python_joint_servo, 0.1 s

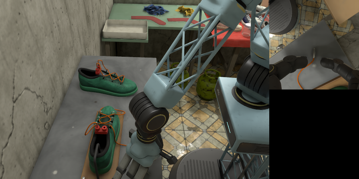R joints -44 23 -8 123 6 34 -24, 479 316 19, -1 0 -100, 57 82 0, 26, tips 0 -26 158, 30 124 157, 0 24 160, -30 125 157. Torso joints 523. Camera 481 700 701, 7 -75 -65, -99 -10 1
arm.servo_j([-0.771, 0.406, -0.147, 2.152, 0.110, 0.594, -0.421])
arm.gripper.move(0.026)
arm.move_thumb(0.000, -0.026, 0.158)
arm.move_index(0.030, 0.124, 0.157)
arm.move_middle(0.000, 0.024, 0.160)
arm.move_ring(-0.030, 0.125, 0.157)
torso.move(0.523)

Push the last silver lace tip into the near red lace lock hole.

arm.servo_j([-0.767, 0.425, -0.143, 2.162, 0.117, 0.564, -0.416])
arm.move_index(0.030, 0.125, 0.157)
arm.move_ring(-0.030, 0.124, 0.157)
